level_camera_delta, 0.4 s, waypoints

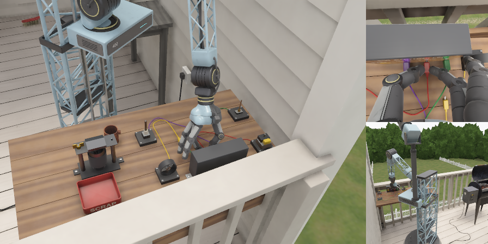R 158 1014 896, 9 88 -46, -96 -6 -28, 8, tips 0 -17 175, 30 94 177, 0 15 176, -30 94 177. Camera 1937, 5 70 71, 100 -7 0

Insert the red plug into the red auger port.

R504502488500500500492t500529484i500500500m500458474r500499500
